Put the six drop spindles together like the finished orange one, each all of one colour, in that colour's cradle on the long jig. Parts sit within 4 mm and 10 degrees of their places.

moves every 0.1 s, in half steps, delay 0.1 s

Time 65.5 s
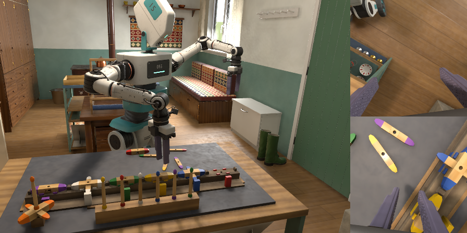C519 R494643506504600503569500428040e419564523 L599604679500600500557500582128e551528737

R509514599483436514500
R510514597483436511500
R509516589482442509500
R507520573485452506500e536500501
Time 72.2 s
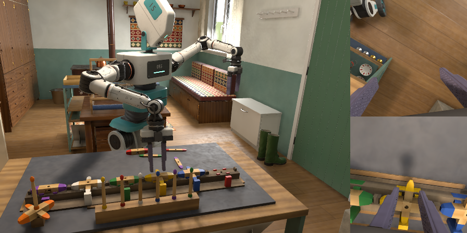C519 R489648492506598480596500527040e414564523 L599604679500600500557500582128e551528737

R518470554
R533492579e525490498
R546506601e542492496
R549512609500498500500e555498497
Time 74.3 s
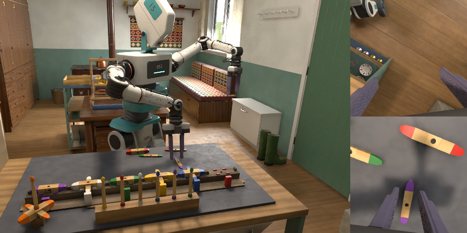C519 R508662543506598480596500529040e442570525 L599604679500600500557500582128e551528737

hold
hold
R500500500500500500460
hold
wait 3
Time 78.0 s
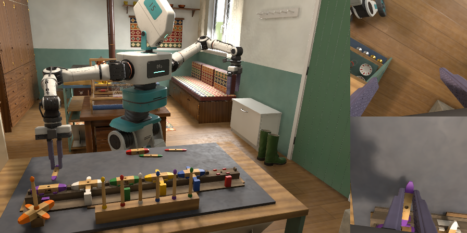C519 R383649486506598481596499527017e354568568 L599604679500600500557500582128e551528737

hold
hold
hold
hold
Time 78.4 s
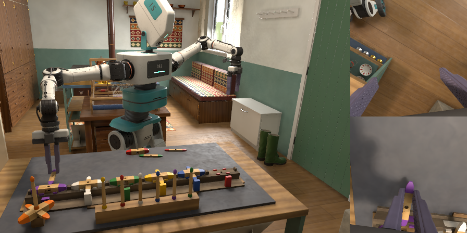C519 R383651484506598480596500527017e355568567 L599604679500600500557500582128e551528737

R505500488
R508500475
R511500462500498500500
R512500455
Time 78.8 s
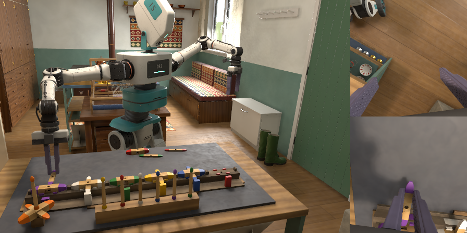C519 R384651482506598480596500527017e356568564 L599604679500600500557500582128e551528737

R514500452
R514500452
R513500453
R512500455
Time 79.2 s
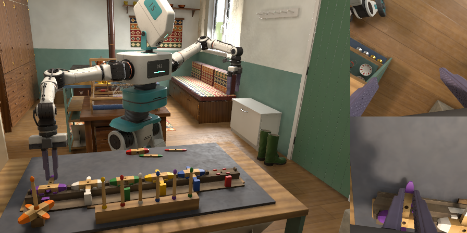C519 R387651472506598481596500528017e362568555 L599604679500600500557500582128e551528737

R511498465
R506498477
R503500490
hold
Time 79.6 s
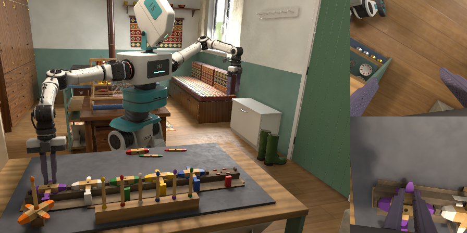C519 R389651464506598480596500528017e367567548 L599604679500600500557500582128e551528737

hold
R500500500500500500529
hold
hold
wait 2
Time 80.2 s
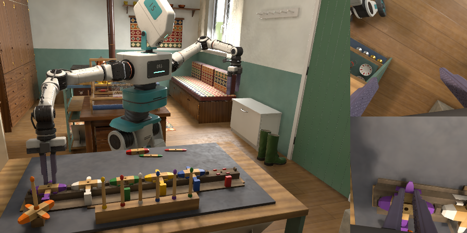C519 R389651463506598480596500528018e367567547 L599604679500600500557500582128e551528737

hold
R500498500
R499482504
R498468512
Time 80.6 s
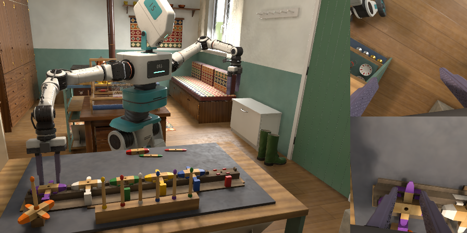C519 R389651463506598480596500528046e367567548 L599604679500600500557500582128e551528737

R509460526497492500500e474508531
R524462543494482498500
R544478568488470495500
R564496592485458493500
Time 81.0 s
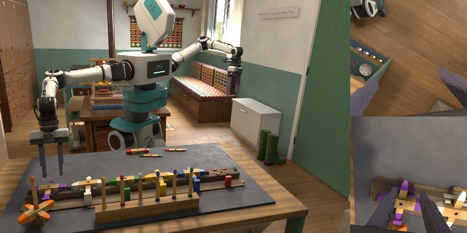C519 R393643471509597477593500537046e359569558 L599604679500600500557500582128e551528737

R576502603483452489500e454518589
R579504608485448487500e462522589
R581504609486448486500e472522583
R581504609489448483500e479520579
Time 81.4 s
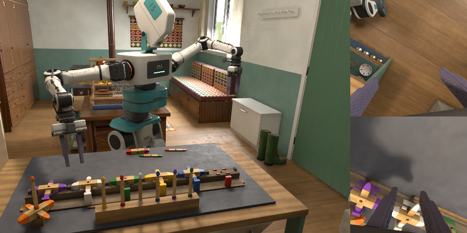C519 R407643490522593471577501564046e352571573 L599604679500600500557500582128e551528737

R582504608490448481500e484520572
R582504608490446481500e489488551
R582504608491446479500e489452532
R579504608494448479500e494434508
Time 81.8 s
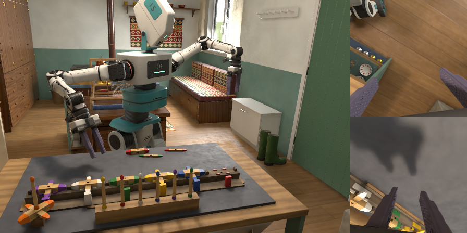C519 R427643517547585477542501591046e348569589 L599604679500600500557500582128e551528737

R579504608497448479500e500440487 Le500500500
R579504608500448479500e503462474
R579504608501448477500e504494470
R576504605502450478500e505526473
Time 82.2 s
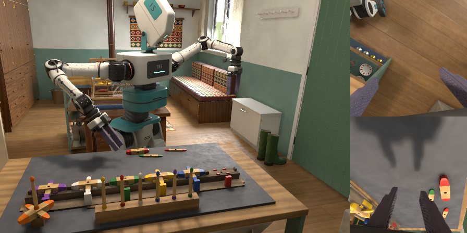C519 R442644538563578494509500600046e348561587 L599604679500600500557500582128e551528737

R566510589501458483500e509542468
R552518572502466486500e510536464
R531528544502478491500e514526462
R511532517503490497500
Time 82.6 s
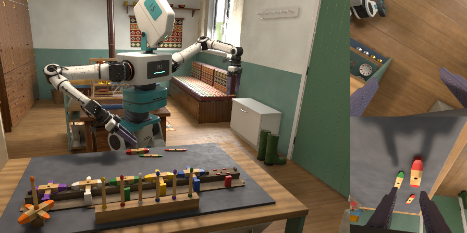C519 R457647559572568518475501597046e350568578 L599604679500600500557500582128e551528737

R502522504
hold
hold
hold
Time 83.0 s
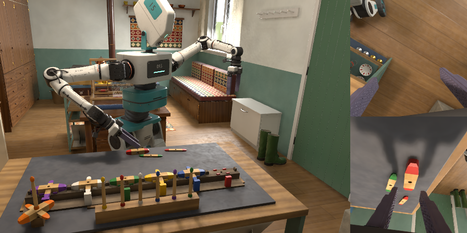C519 R458651560572567520473500596046e351570576 L599604679500600500557500582128e551528737

R500500500
R500502500
R498516499500498500500
R497528497500496500500
R497534497
R498532499
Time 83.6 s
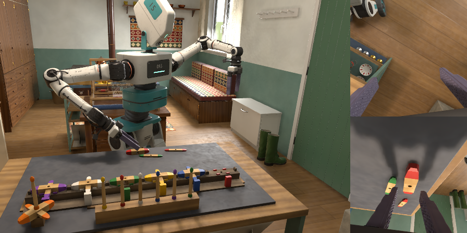C519 R458654560571567521472500596046e352571574 L599604679500600500557500582128e551528737

R500518500
R500506500
hold
hold
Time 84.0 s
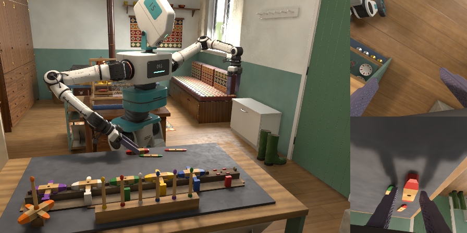C519 R458658559571567521471500596046e352573573 L599604679500600500557500582128e551528737

R500500500500500500460
R500500500500500500460
R500500500500500500460
hold
R499500502500500500462
hold
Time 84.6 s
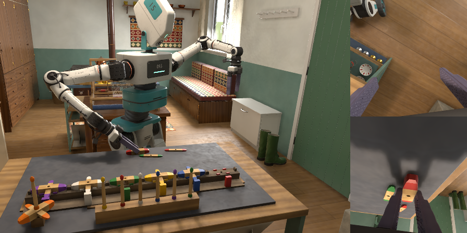C519 R458658559571567521471500596025e353573573 L599604679500600500557500582128e551528737

R500496500
R500484500
R501468498
R508448496
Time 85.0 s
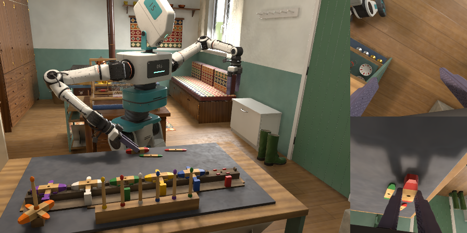C519 R458656560571567521471500596025e352572573 L599604679500600500557500582128e551528737

R519436493
R545450480
R572472467e535504420
R595486455e559510393
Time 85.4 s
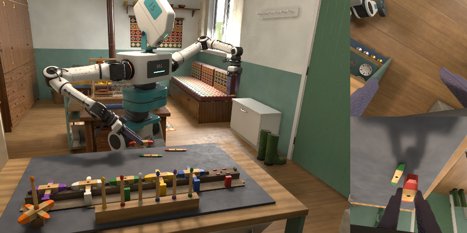C519 R465645556571567521471500596025e353568570 L599604680500600500557500582128e551528737

R606492448e583492376
R612494447e599480379
R612496450
R612496447498504499500
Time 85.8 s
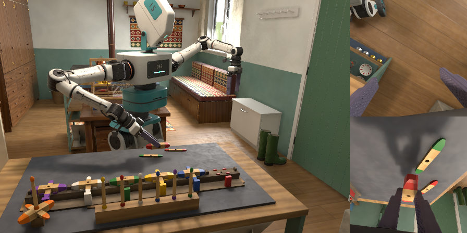C519 R491643544571567522471499596025e376566539 L599604679500600500557500582128e551528737

R610496446
R609496448
R610496446
R610496446
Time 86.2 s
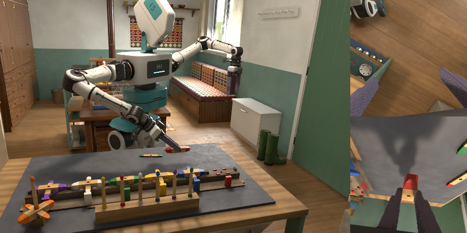C519 R516642533571567521472500596025e400564526 L599604679500600500557500582128e551528737

R610496446e610498475
R609498445
R607496444
R599498450
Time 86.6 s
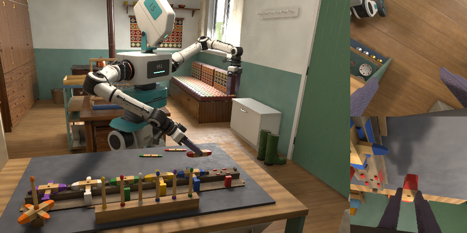C519 R537641523571567521472499596025e419565523 L599604679500600500557500582128e551528737

R584498458
R556502471
R529506480e533502507
R511504491e513498503
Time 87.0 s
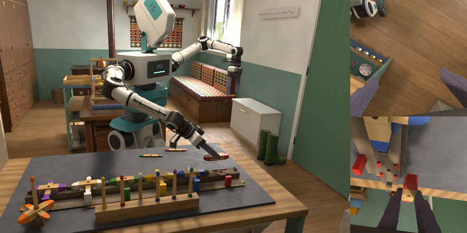C519 R553641516571567521472500596025e437570524 L599604679500600500557500582128e551528737

R501500496500502500500
hold
R498502499
R500500497
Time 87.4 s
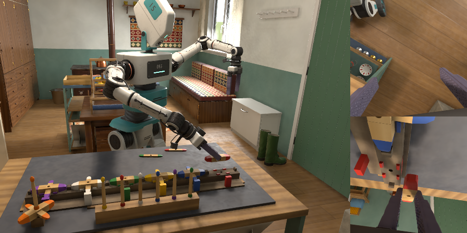C519 R554641515572567520473500596025e439570524 L599604679500600500557500582128e551528737

R503502487
R508504475
R513508459
R515514448
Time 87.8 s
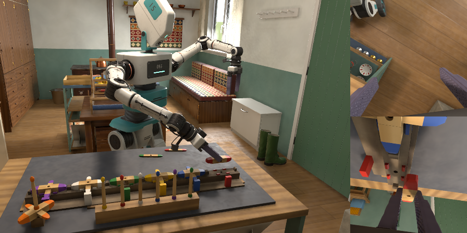C519 R555642511572567521473500596025e441571525 L599604679500600500557500582128e551528737

R512524458498502499500
R506532477498502499500e521538512
R503528490e512534510
R499520494e505522507
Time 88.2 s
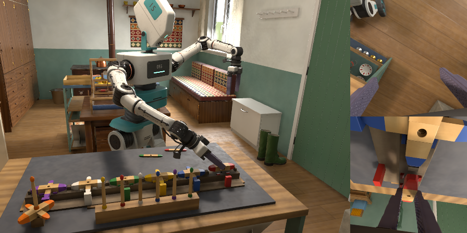C519 R557647503572567520473500596025e448578528 L599604679500600500557500582128e551528737

R500510500
hold
hold
hold
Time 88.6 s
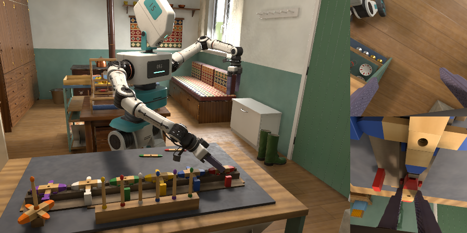C519 R557649503572567520473500596025e449581529 L599604679500600500557500582128e551528737

hold
hold
R501498498
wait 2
R501498498500500500515
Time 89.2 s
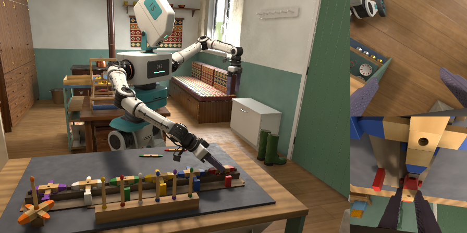C519 R557649503572567520473500596025e449581529 L599604679500600500557500582128e551528737

hold
hold
hold
hold
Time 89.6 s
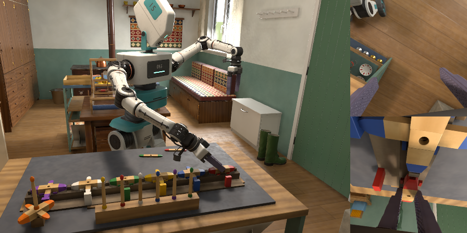C519 R557649503572567520473500596031e449581529 L599604679500600500557500582128e551528737

hold
R499494502
R499480502
R496464505
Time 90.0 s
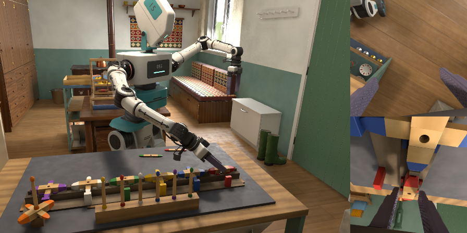C519 R557648503572567520473500596040e449581529 L599604679500600500557500582128e551528737

R490456512499502502500
R476462529498502506500
R458484553498504512500e444450479
R441502573498506514500e433442483
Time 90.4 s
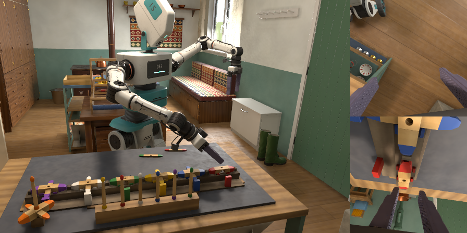C519 R552640509569570517476501597040e438571524 L599604679500600500557500582128e551528737

R430510587497508516500e441440487
R425512596497508519500e454438496
R424512601499506520500e462446499
R425512599499506520500e470468501
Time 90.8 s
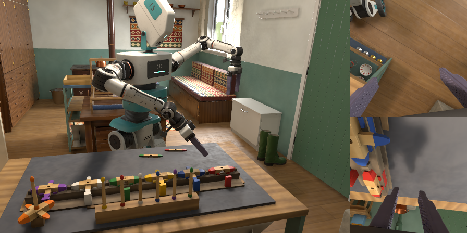C519 R536642529561579511482500598040e427558523 L599604679500600500557500582128e551528737

R424512598498508522500e473490501
R424512598498508522500e474504499
R425512596499508520500
R426512595499508520500
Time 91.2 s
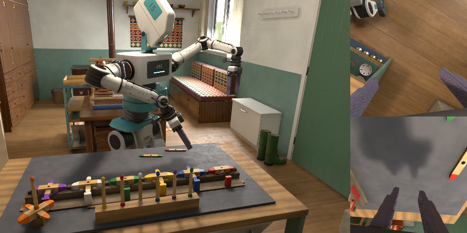C519 R522644548551586506487500599040e422557523 L599604679500600500557500582128e551528737

R425510593499508520500
R432516584497508519500
R446524567500506516500e534504500
R466530544501504511500e530508499
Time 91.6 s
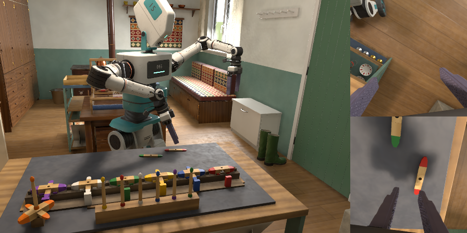C519 R507647567539592502493501600040e424558523 L599604679500600500557500582128e551528737

R482534521e521512500
R495526509
R499512502
hold
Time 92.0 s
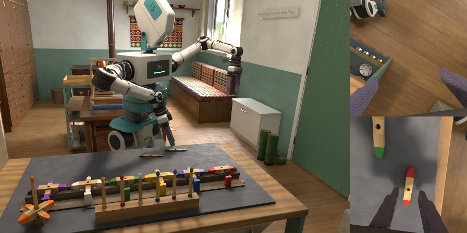C519 R503653571536593502495500600040e429560523 L599604679500600500557500582128e551528737

R500500500
hold
R496508499
R484522497500498500500
R481534495500496500500
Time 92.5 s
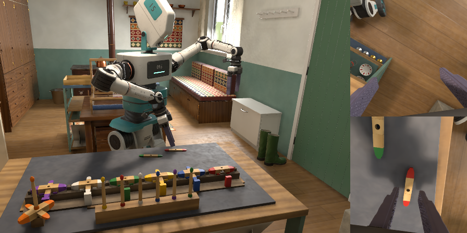C519 R503653571536593502494500600040e428561523 L599604679500600500557500582128e551528737

R487540497
R494532498
R498516499
hold
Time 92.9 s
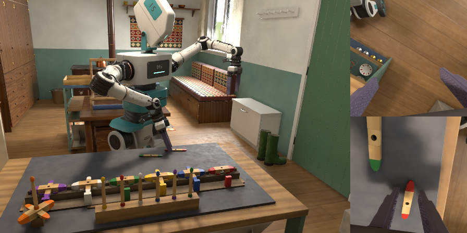C519 R500661571536593503493500600040e427565522 L599604679500600500557500582128e551528737

hold
R500498500500500500460
hold
R500500500
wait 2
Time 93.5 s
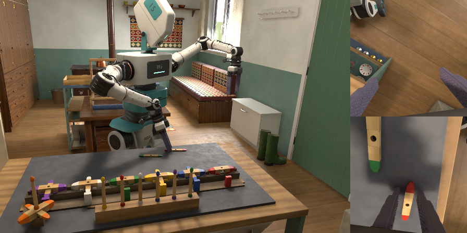C519 R500661570536593502493500600024e427565522 L599604679500600500557500582128e551528737

hold
R500498500
R500484500
R503468500
R507448495500504500500
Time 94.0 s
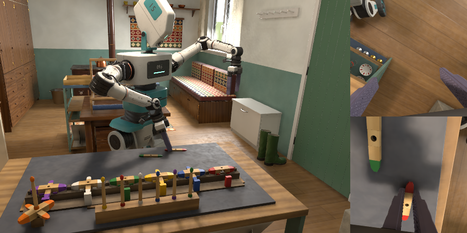C519 R500660571536593503493500600017e426565522 L599604679500600500557500582128e551528737

R515436489500512500500e499462502
R532452477500526500500
R549478466500540500500
R565496453500552500500
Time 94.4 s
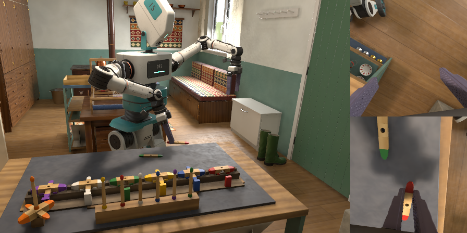C519 R505648567536593497507500600017e429558523 L599604679500600500557500582128e551528737

R576502444500560500500
R580502442500562500500e581504516
R580502442500564500500e578502519
R578502440498564499500e577504523
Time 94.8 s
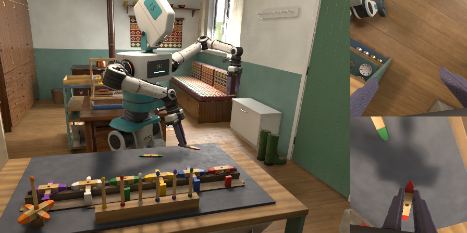C519 R521649555530594482550500586017e446559526 L599604679500600500557500582128e551529737

R579500443498564499500e576506527
R579502443498562499500e578508534
R577504442498562499500
R568504447498554499500
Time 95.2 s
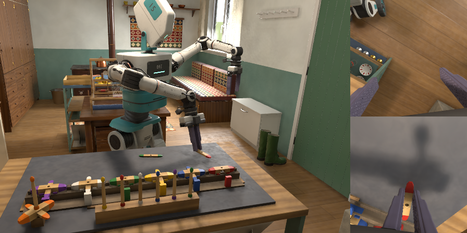C519 R536649543520594471582500558017e460561531 L599604679500600500557500582128e551528737

R555504452498542499500
R536506460500526497500
R520508467500510497500
R508508481498502499500
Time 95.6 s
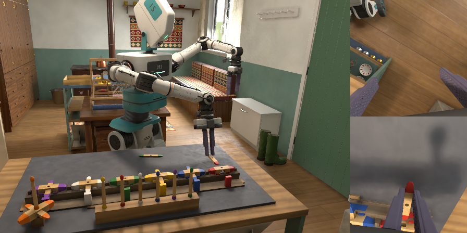C519 R549650533510594466596500528017e472565539 L599604679500600500557500582128e551528737

hold
hold
R498498499
R500498497
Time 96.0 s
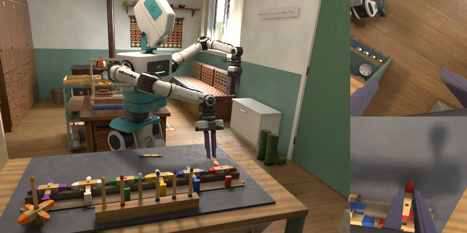C519 R550651531510593465596500527017e473566539 L599604679500600500557500582128e551528737

R503500487
R508500475500502500500
R511500465
R515500458
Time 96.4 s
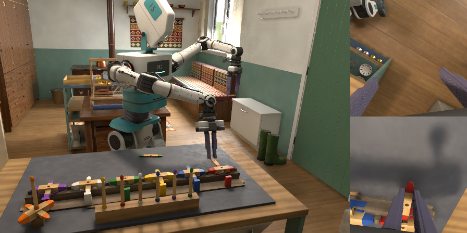C519 R550651528509593465596500526017e473566539 L599604679500600500557500582128e551528737

R513500453498500499500e506500505
R511500452
R514500452
R513502456
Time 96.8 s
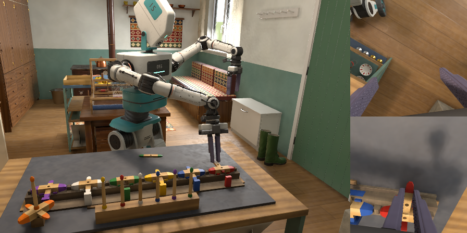C519 R553651517509593465597500526017e475568541 L599604679500600500557500582128e551528737

R511498465
R506498477
R503500490
hold
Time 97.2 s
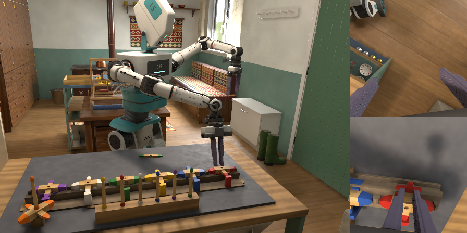C519 R555651510510593465597500526017e477569543 L599604679500600500557500582128e551528737

hold
R500500500500500500523
hold
hold
hold
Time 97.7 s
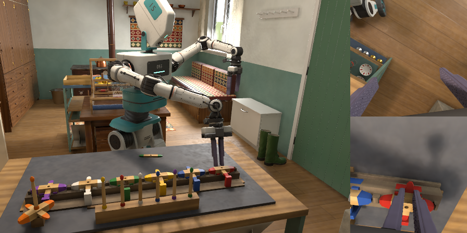C519 R555651510510593465597500526025e477569543 L599604679500600500557500582128e551528737

hold
hold
R500498500
R500484503
R496470507500498500500
